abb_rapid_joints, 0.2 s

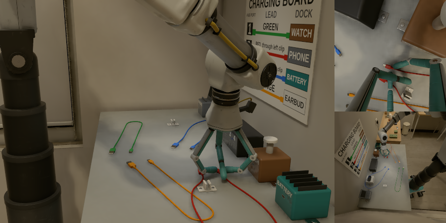R joints 40 74 -72 91 -96 53 -53, 417 -389 -11, 7 16 -98, -38 -91 -18, 43, tips 0 53 154, 13 8 168, -13 7 167. Torso joints 447. Base. Camera -10 -1019 362, 40 88 -27, 91 -42 0
MoveAbsJ [39.7,73.8,-72.1,90.9,-96.2,52.9,-53.1], vmax, fine, tool0;
g_MoveTo 42.5;
Set_thumb [0.0,53.3,154.1];
Set_index [12.9,7.5,167.6];
Set_middle [-12.7,7.5,167.2];
Set_torso [447.2];
Set_base [0.0,0.0,0.0];

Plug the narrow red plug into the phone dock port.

MoveAbsJ [39.3,73.2,-72.2,90.2,-96.4,52.4,-53.2], vmax, fine, tool0;
g_MoveTo 42.4;
Set_thumb [0.0,52.9,154.9];
Set_index [12.8,7.3,167.6];
Set_middle [-13.1,8.2,167.2];
Set_base [0.0,0.1,0.0];
